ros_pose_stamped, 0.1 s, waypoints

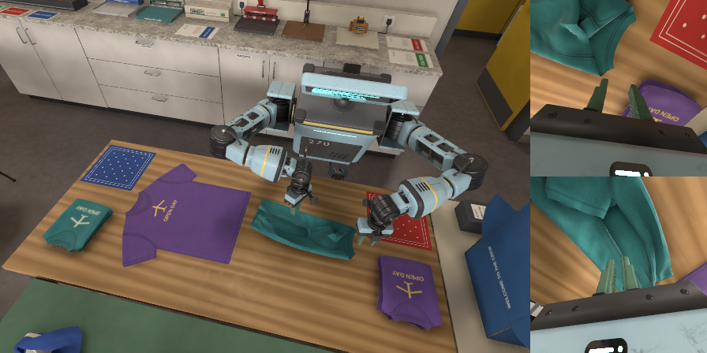R 418 -104 895, 10 0 -100, 86 -51 9, 12. L 507 175 906, 0 0 -100, -17 99 0, 36. Base. Camera 1130 -114 1865, -66 -11 -74, -20 98 4
right_pose: {position: {x: 0.4180, y: -0.1038, z: 0.8946}, orientation: {x: 0.867, y: 0.496, z: 0.042, w: 0.026}}
right_gripper: {position: 0.0122}
left_pose: {position: {x: 0.5069, y: 0.1748, z: 0.9059}, orientation: {x: -0.084, y: 0.997, z: 0.001, w: 0.001}}
left_gripper: {position: 0.0362}
base: {forward: 0.0000, left: 0.0000, turn_left: 0.000}

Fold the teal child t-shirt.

right_pose: {position: {x: 0.4180, y: -0.1002, z: 0.8941}, orientation: {x: 0.866, y: 0.498, z: 0.042, w: 0.026}}
left_pose: {position: {x: 0.5060, y: 0.1749, z: 0.9053}, orientation: {x: -0.084, y: 0.997, z: 0.001, w: 0.001}}
base: {forward: 0.0000, left: -0.0002, turn_left: 0.000}
